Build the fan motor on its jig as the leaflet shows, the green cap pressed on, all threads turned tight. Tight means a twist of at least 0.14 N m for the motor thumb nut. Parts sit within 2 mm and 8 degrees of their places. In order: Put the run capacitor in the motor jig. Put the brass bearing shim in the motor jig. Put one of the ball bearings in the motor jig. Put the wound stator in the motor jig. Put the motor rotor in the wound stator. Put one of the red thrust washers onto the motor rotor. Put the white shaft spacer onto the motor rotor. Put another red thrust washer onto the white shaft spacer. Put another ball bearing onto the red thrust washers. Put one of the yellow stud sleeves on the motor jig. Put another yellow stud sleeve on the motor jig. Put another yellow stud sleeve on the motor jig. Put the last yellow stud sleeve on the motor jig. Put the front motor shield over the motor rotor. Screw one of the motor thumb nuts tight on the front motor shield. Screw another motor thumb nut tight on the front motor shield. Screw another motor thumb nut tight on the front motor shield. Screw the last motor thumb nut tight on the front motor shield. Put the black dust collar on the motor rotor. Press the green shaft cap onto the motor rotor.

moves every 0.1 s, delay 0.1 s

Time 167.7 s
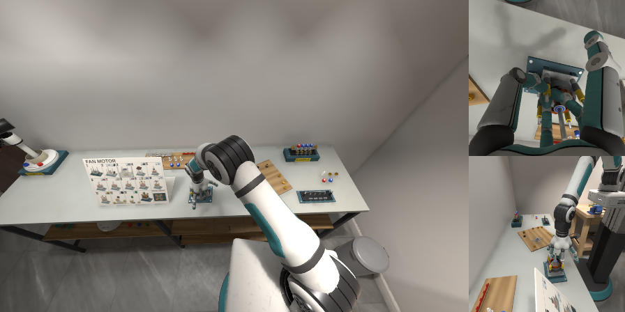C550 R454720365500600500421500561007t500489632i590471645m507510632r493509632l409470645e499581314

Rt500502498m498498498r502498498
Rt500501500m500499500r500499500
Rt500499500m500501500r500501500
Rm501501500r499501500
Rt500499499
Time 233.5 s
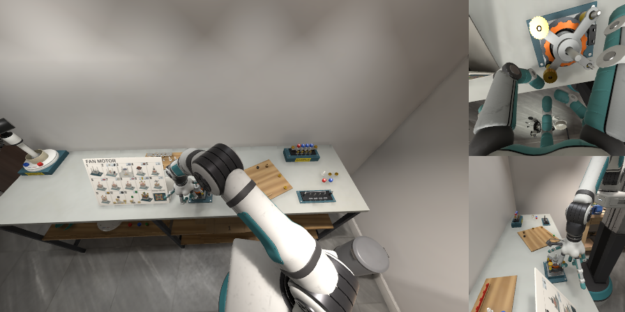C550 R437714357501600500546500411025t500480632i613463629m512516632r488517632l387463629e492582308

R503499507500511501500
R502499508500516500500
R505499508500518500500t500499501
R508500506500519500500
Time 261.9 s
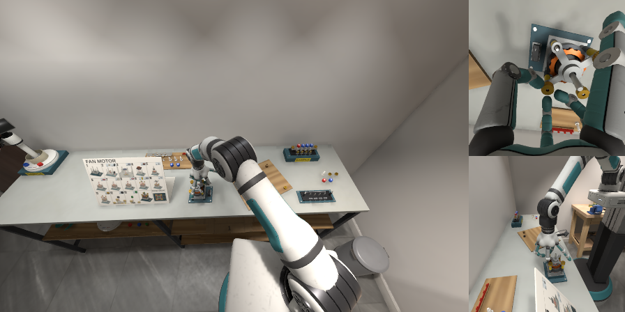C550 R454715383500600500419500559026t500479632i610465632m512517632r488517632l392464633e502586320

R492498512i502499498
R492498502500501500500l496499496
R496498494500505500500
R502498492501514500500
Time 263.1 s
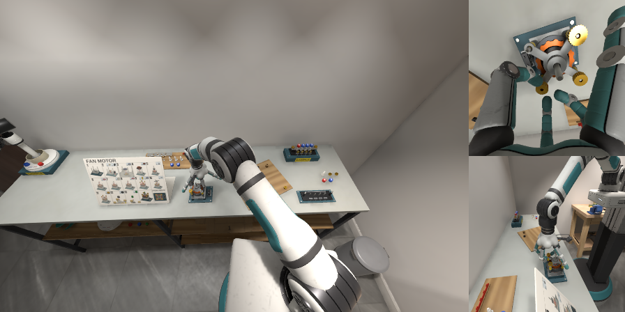C550 R452714382501600500465501594028t500476634i612464630m512517632r488517632l390464631e501588320

R498498492501504501500
R507498496500482501500t500504498
R517499503500462500500t500500499
R510499511500452500500t500499500
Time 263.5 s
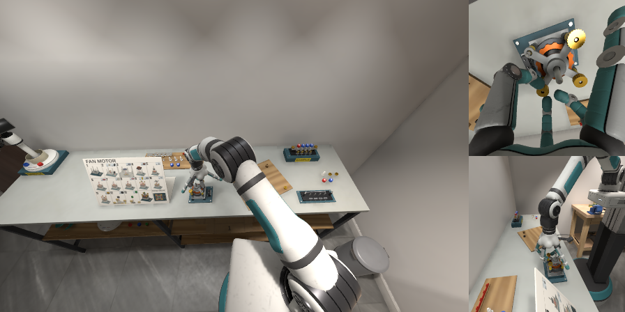C550 R453714381500600500456500590025t500480633i612464630m512517632r488517632l389464631e501586319

R493498518500449500500t500499500
R487499513500463500500
R491499500
R499499492500505500500
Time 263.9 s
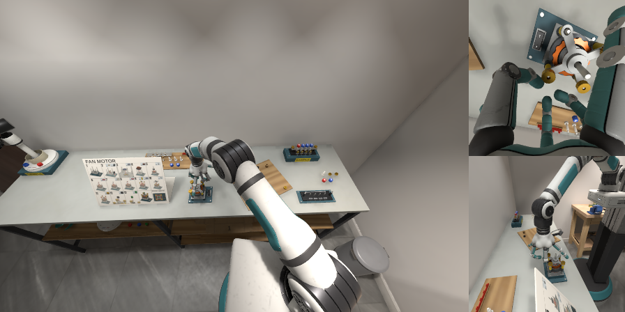C550 R451715386500600500413500549026t500479632i612464630m512517632r488517632l389464631e501591321

R505498492500519500500
R506499491500526500500
R504499490500527500500
R500499489500528500500
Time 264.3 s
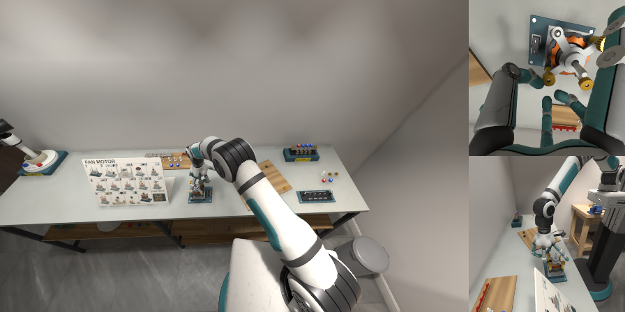C550 R453714385500600500429500570025t500479632i612464630m512517632r488517632l389464631e501589320

R496499489500528500500
R493499493501528500500t500501500
R494500499501527500500t500503499
R496499498500521500500
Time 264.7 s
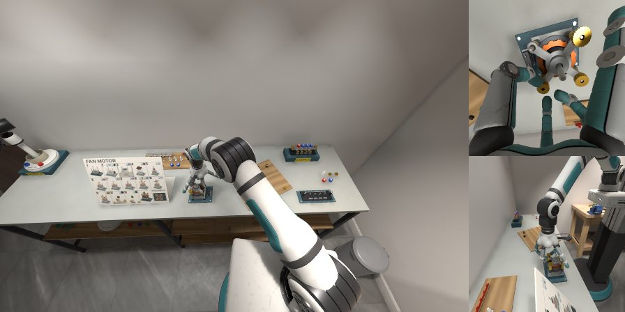C550 R452714382500600500462500592028t500476634i612464630m512517632r488517632l389464631e501587320

R497499493500511500500t500504498
R504498494500492500500t500504498
R514499499500470500500t500502499
R515499508500455501500t500499500
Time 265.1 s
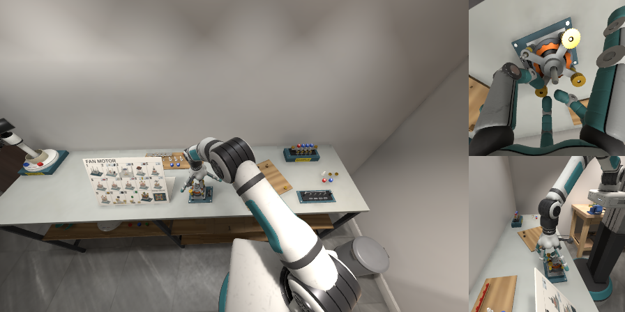C550 R452714381501600500462500593025t500480632i612464630m512517632r488517632l389464631e501587319

R500499516500449501500
R488499516500455500500
R488499505500476499500i501500499
R495498494501498500500
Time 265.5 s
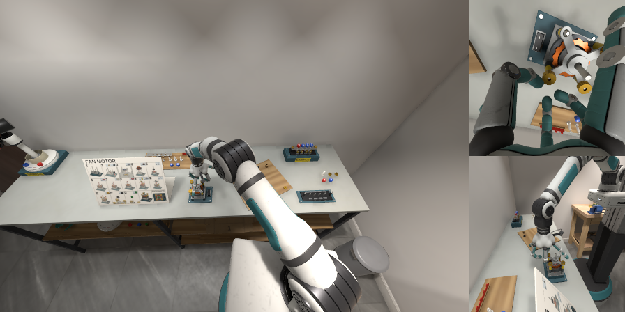C550 R451715387500600500413500550026t500478632i612464630m512517632r488517632l389464630e501590321

R503498492501514500500
R506499492500520500500t500501500
R504500493500514500500
R500499494500506500500
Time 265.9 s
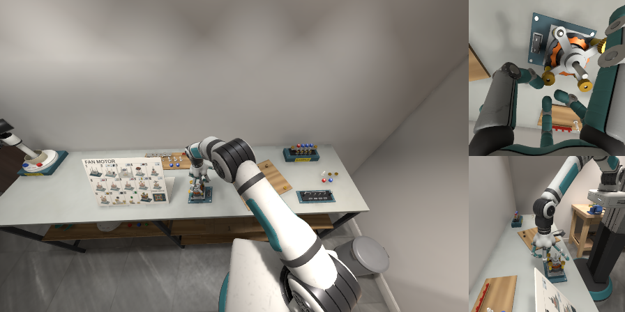C550 R452714385500600500423500564025t500480632i613464629m512517632r488517632l389464630e501589320

hold
hold
R499499493500512500500
R500499490500523500500
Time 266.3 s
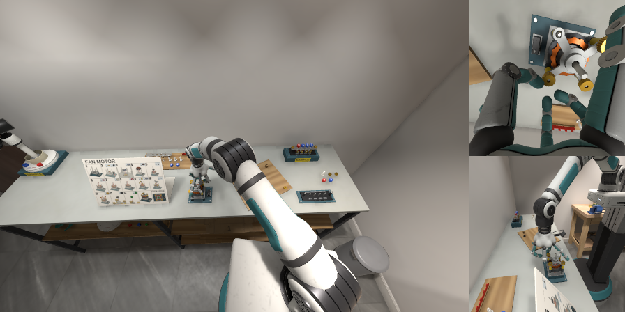C550 R452714385500600500425500566026t500479632i613464629m512517632r488517632l389464630e501589320

R498499489500528500500
R494499490500528500500
R493500496500528501500
R495500499500526501500
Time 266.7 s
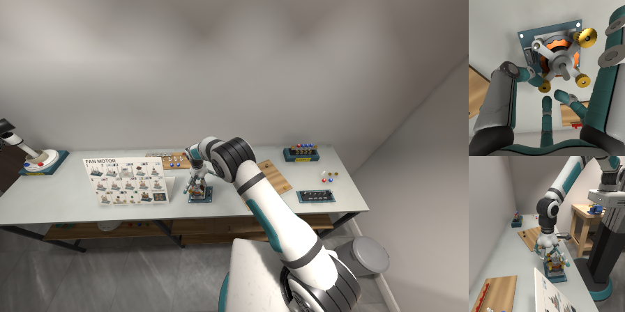C550 R452714382501600500456500590027t500476634i613464629m512517632r488517632l388464630e501587320

R497499496500517500500t500504498
R499498492501505500500t500504498
R508498496501483500500
R517499502500463500500t500501500
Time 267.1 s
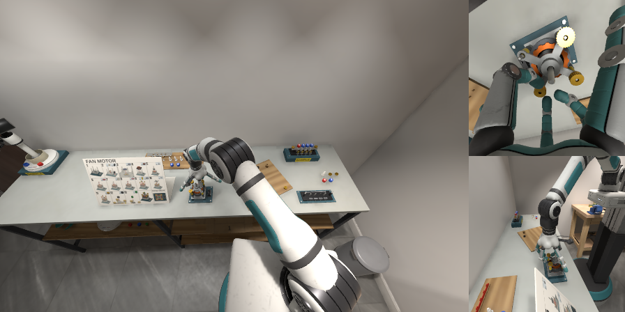C550 R451714380500600500470500595025t500480632i613464629m512517632r488517632l389464630e501587319

R510499511499452500500t500499500
R493499518500449500500
R487499513500462500500
R491499500500485500500
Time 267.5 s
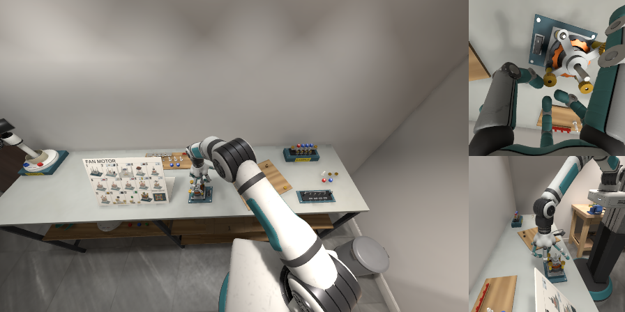C550 R452715386500600500416500554026t500479633i613464629m512517632r488517632l388464630e502589321

R499499492500506500500
R505498492500519500500
R506499491500525500500
R503499490500527500500
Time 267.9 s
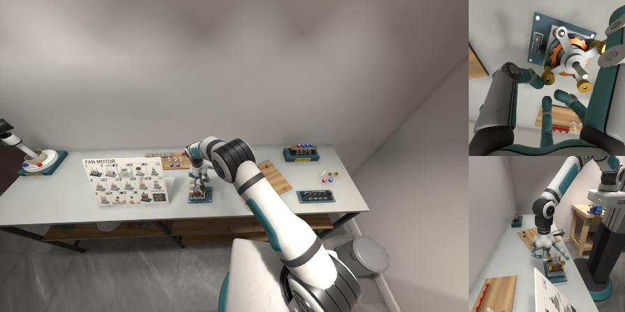C550 R452714385500600500422500563025t500479632i613464629m512517632r488517632l388464630e501590320

R500499489500528500500t500499501
R496499490500528500500
R493499494501528500500
R494500498501528500500t500503499
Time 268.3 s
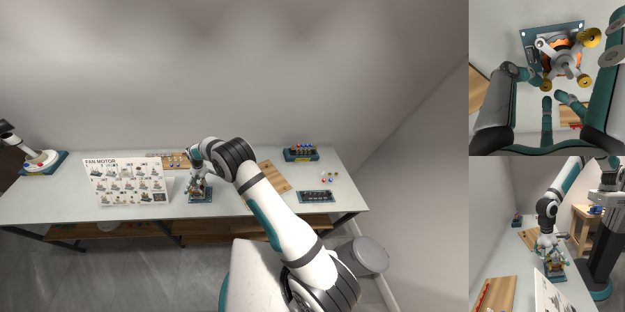C550 R452714383501600499452501588028t500476634i613464629m512517632r488517632l388464630e501588320

R496499497501521501500t500504498
R497499493500511501500t500505498
R504498494500492500500
R515499500500469500500t500501499
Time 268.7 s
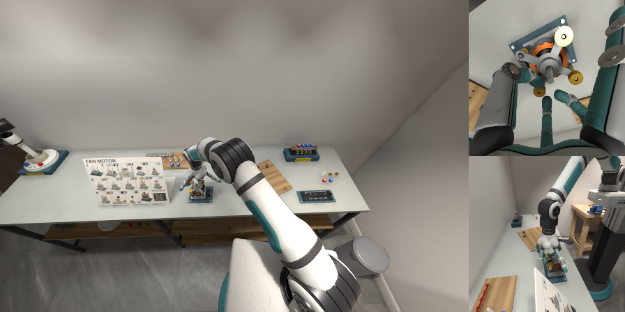C550 R451715381500600500469500595025t500480632i613464629m512517632r488517632l388464630e501587319

R515498508500455500500t500499500
R500499516500450500500
R488500516500455500500
R488500505500476500500
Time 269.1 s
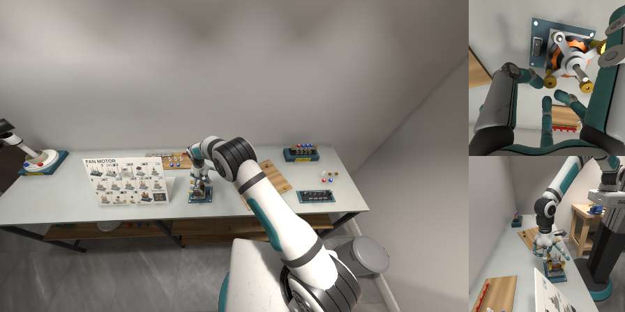C550 R453715386500600500420500560026t500479633i613464629m512517632r488517632l388464630e502588321

R495498494500498500500
R503497492501514500500
R506498491500523500500
R505499490500527500500
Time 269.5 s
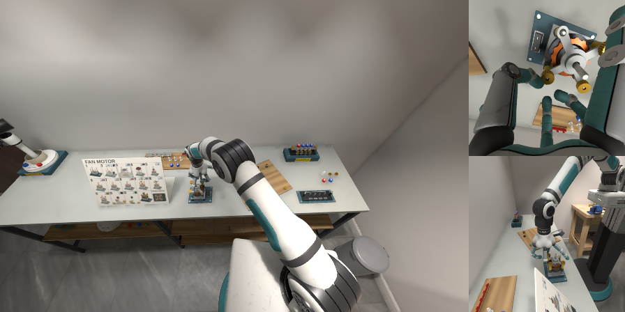C550 R452715385500600500420500560026t500479633i613464629m512517632r488517632l388464630e501590320

R502499489500528500500
R497499490500528500500
R494499492500528500500
R494500497501528500500
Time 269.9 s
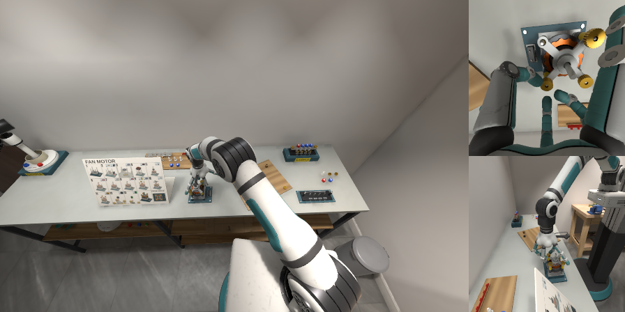C550 R452715383500600500449501586028t500476634i613464629m512517632r488517632l388464630e501588320

R496499499501524500500t500504498
R497498495500515501500
R500498492500501501500t500505498
R509498497500478500500
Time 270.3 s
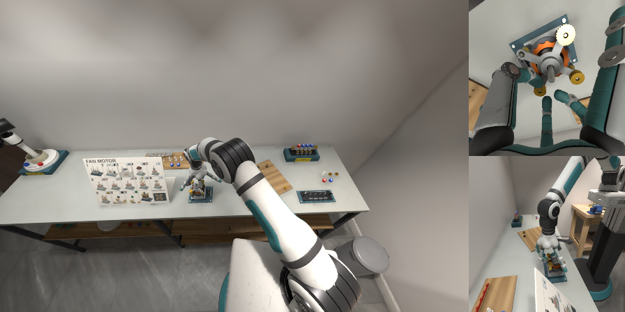C550 R451715381500600500474500597026t500479633i613464629m512517632r488517632l388464630e501587319

R517499504500460500500t500500501
R507499513500451500500t500498500
R491499519500450500500
R487500511500467500500t500499500
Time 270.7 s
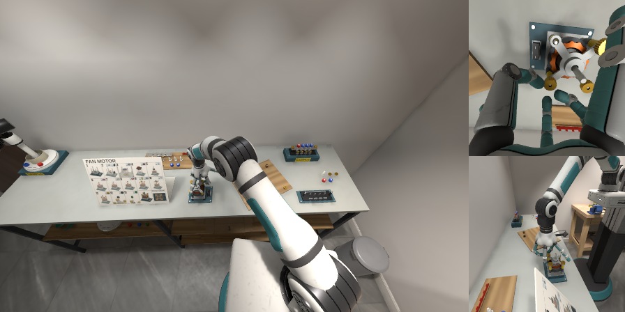C550 R453715385500600500424500565026t500479633i613464629m512517632r488517632l388464630e502587320

R492499497500490500500
R501498491501509500500
R506498492501521500500
R505499491500526500500
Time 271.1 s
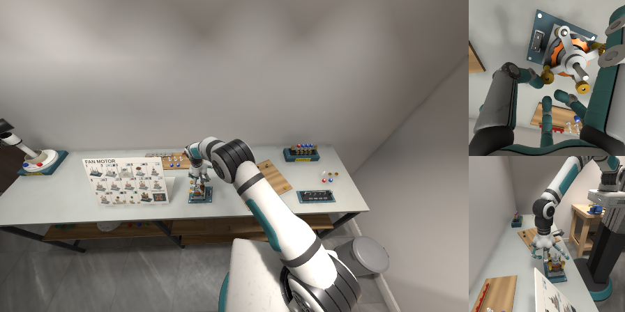C550 R451715385500600500418500557026t500479633i613464629m512517632r488517632l388464630e501590320

R503499489500527500500
R499499489500528500500
R495499491500527500500
R495500496500519500500t500503499
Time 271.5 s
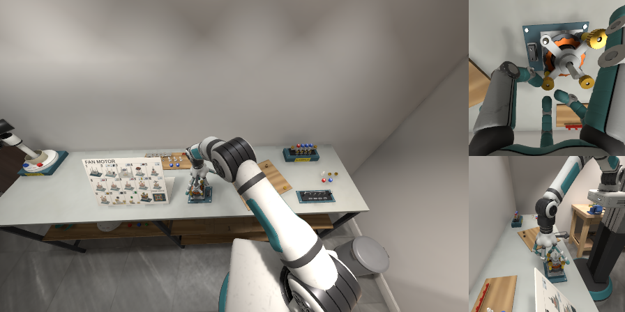C550 R452715383500600500446500584028t500476634i613464629m512517632r488517632l388464630e501588320

Rt500504498
Rt500505498
R501498500
Rt500506497
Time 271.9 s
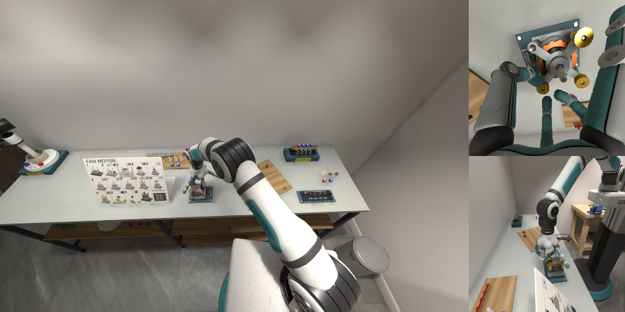C550 R452715382501600499455501590027t500476634i613464629m512517632r488517632l388464630e501588320

R500498501501501501500
R499498501501509501500
R497498501501519500500t500506496
R496498497500518500500t500507496
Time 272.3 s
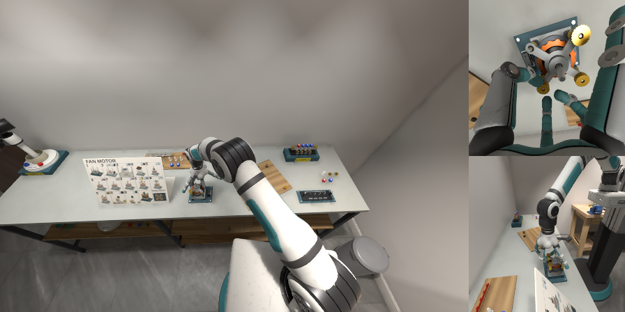C550 R452715382500600500464500593027t500477634i613464629m512517632r488517632l388464630e501588320

R496498493
R504498496500487500500
R515498502500465500500t500503498
R514499511500454501500t500501499
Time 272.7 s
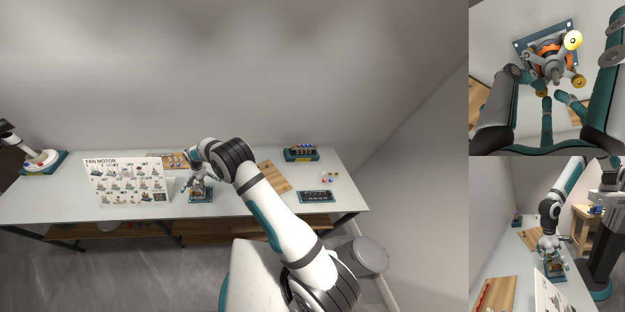C550 R452715381501600500459501591024t500482631i613464629m512517632r488517632l388464630e501587319

R498499519500449501500t500500499
R488499516501458500500t500500499
R489499503t500501500
R497499493500502500500t500498501
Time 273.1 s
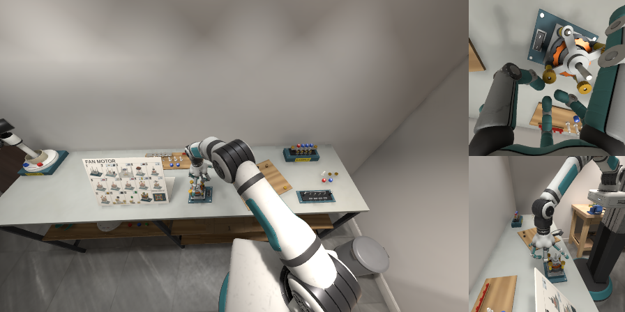C550 R451715386500600500413500549024t500481630i613464629m512517632r488517632l388464630e501591321

R504498492500517500500t500498502
R506499491500525500500t500497502
R504499489500527500500
R501500488500528500500
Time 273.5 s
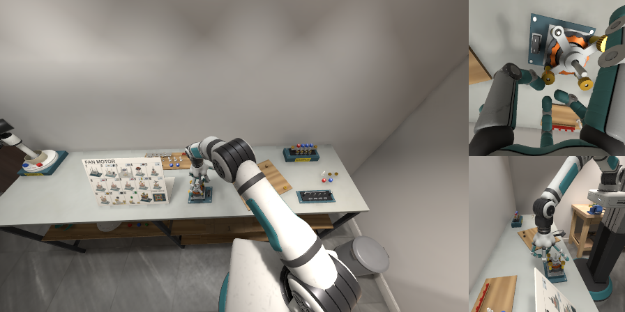C550 R452714385500600500427500569024t500481631i613464629m512517632r488517632l388464630e501589320

R497501489500528500500t500497503
R494501489500523500500t500496503
R492501490500513500500
Rt500495504
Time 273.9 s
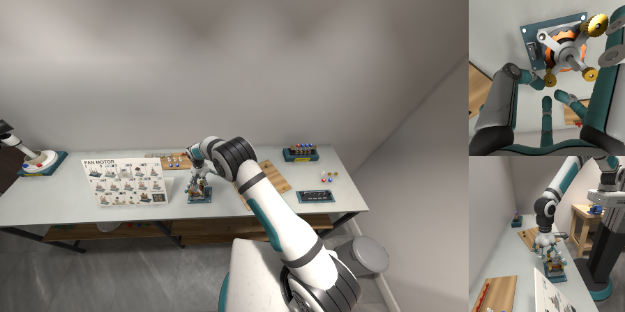C550 R453714383501600500454500589025t500481631i613463629m512517632r488517632l388464630e500588319

hold
hold
R500499501500512501500t500501500
R500498500500521501500t500502499
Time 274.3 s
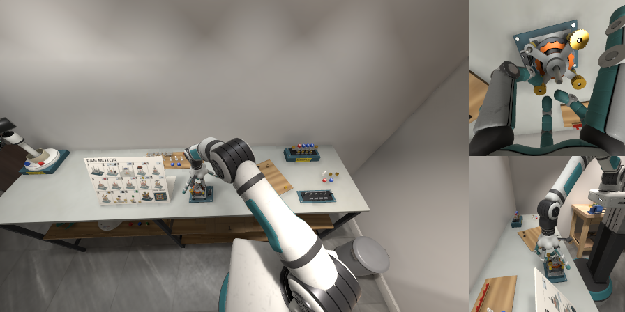C550 R452715382501600500457500590028t500475635i613463629m512517632r488517632l388464630e501588320

R498498495500516500500t500503498
R498498491501504500500t500504498
R507498495501482500500t500503498
R517499503500462500500
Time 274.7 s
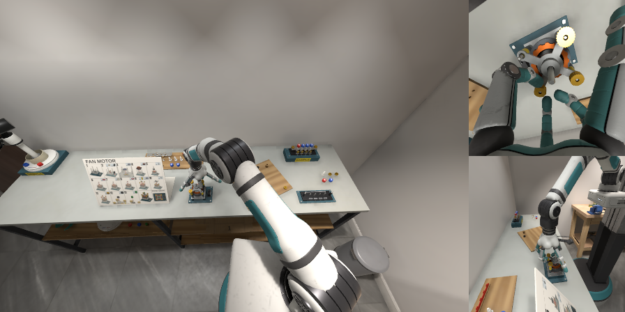C550 R451715380500600500470500595026t500478634i613463629m512517632r488517632l388464630e501587319

R510499512499452500500
R494499518500449500500
R487499512500462500500
R491499499500485500500
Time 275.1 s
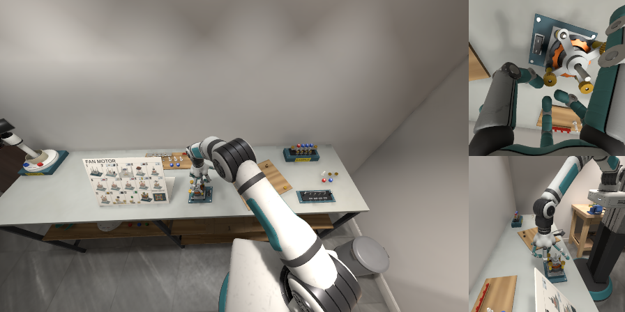C550 R452715386500600500416500554026t500479633i613463629m512517632r488517632l388464630e502589321

R499498492500506500500
R505498492500519500500
R506499491500526500500
R504499489500528500500
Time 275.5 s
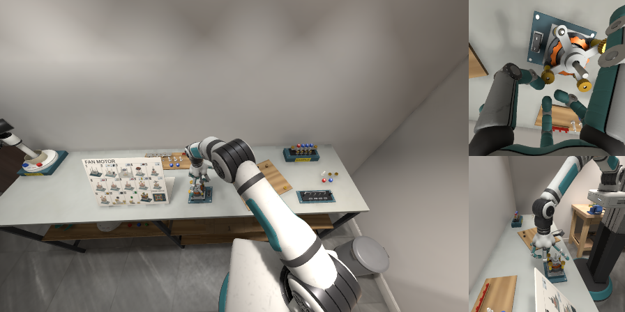C550 R452714385500600500422500563024t500482631i613463629m512517632r488517632l388464630e501590320

R501500488500528500500t500496502
R498501487500527500500t500494503
R495500487500521500500t500493504i499500501
R493499488500511500500t500491506
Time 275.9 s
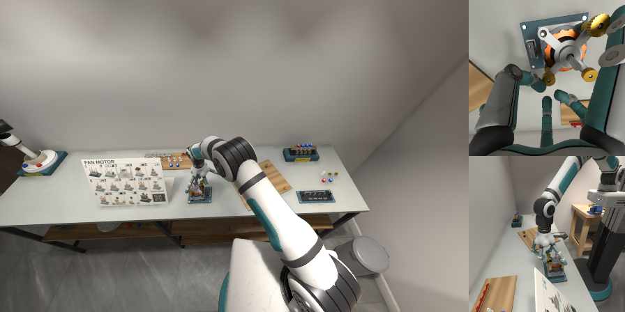C550 R453715384500600500451500587022t500484629i614463628m512517632r488517632l388464630e501588319

Rt500490506
Rt500489507
Rt500487507
R493500491500489500500t500486508
R495500496499468500500t500485508
